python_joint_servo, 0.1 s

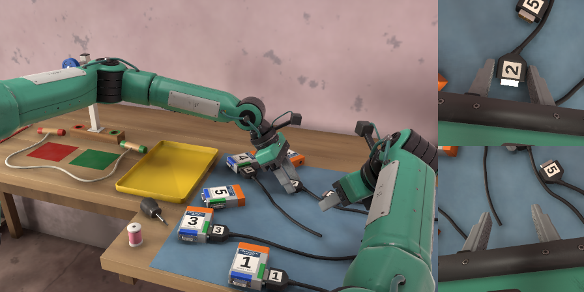R joints 80 12 -74 54 -74 74 -59, 751 32 85, -6 62 -78, 100 10 0, 57. L joints 83 42 -93 80 -88 46 -10, 768 215 16, 41 -41 -82, -71 -71 0, 46. Torso joints 526. Camera 270 -464 544, 35 81 -46, 92 -40 0
right.servo_j([1.400, 0.215, -1.288, 0.939, -1.291, 1.293, -1.038])
right.gripper.move(0.057)
left.servo_j([1.454, 0.742, -1.630, 1.390, -1.531, 0.809, -0.178])
left.gripper.move(0.046)
torso.move(0.526)

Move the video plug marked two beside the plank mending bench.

left.servo_j([1.453, 0.740, -1.629, 1.385, -1.528, 0.809, -0.181])
left.gripper.move(0.027)
